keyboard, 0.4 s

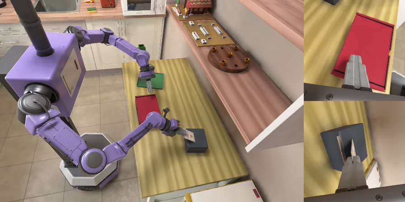R 220 829 476, 82 57 1, 57 -82 1, 0. L 35 812 769, 26 71 -66, -93 0 -36, 0. Base. Camera 954, 4 77 64, 100 -6 0

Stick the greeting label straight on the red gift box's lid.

R> a58 r25 w43 q2 x1
